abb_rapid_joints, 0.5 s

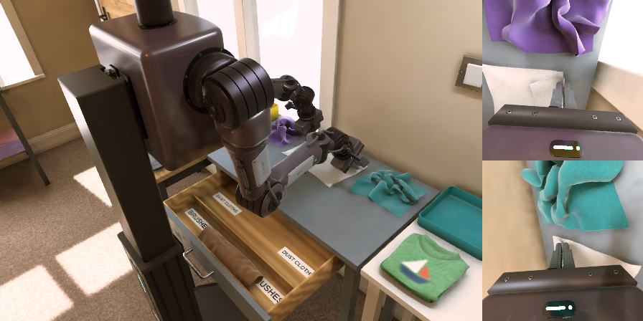R joints 7 -7 -12 78 18 -47 -96, 608 -121 844, 62 0 -79, -79 0 -62, 2. L joints 44 6 -36 40 -39 -55 -26, 646 117 825, 24 0 -97, 97 0 24, 3. Torso joints 847. Base. Camera -241 -682 1613, 45 67 -59, 79 -61 -10
T_ROB_R: MoveAbsJ [7.1,-6.9,-12.5,77.9,17.9,-46.8,-95.7], vmax, fine, tool0;
T_ROB_R: g_MoveTo 1.8;
T_ROB_L: MoveAbsJ [43.6,6.2,-35.6,40.5,-39.4,-55.4,-26.1], vmax, fine, tool0;
T_ROB_L: g_MoveTo 2.5;
Set_torso [847.0];
Set_base [0.0,0.0,0.0];

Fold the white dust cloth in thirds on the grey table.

T_ROB_R: MoveAbsJ [3.3,-6.3,-12.6,78.6,16.7,-40.4,-94.6], vmax, fine, tool0;
T_ROB_R: g_MoveTo 3.3;
T_ROB_L: MoveAbsJ [43.7,6.1,-35.5,40.2,-39.4,-55.3,-26.2], vmax, fine, tool0;
T_ROB_L: g_MoveTo 3.7;
Set_base [0.1,0.0,0.0];
